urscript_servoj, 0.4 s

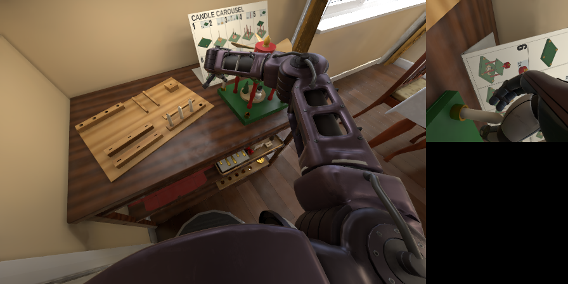R joints 92 25 -106 66 44 -62 33, 698 -193 91, 18 -59 -79, 97 26 2, 28, tips 13 19 104, 20 60 105, 6 60 106, -8 34 56, -18 33 50. Torso joints 536. Base. Camera 120 -17 484, 53 -12 -84, -22 -98 0
servoj([1.6120, 0.4319, -1.8483, 1.1583, 0.7745, -1.0827, 0.5721])
rq_move(165)
set_thumb([0.013, 0.019, 0.104])
set_index([0.020, 0.060, 0.105])
set_middle([0.006, 0.060, 0.106])
set_ring([-0.008, 0.034, 0.056])
set_little([-0.018, 0.033, 0.050])
set_torso([0.536])
set_base([0.000, 0.000, 0.0000])

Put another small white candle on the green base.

servoj([1.6659, 0.4709, -1.7710, 1.2227, 0.8642, -1.1298, 0.5670])
set_middle([0.006, 0.060, 0.105])
set_ring([-0.008, 0.033, 0.056])
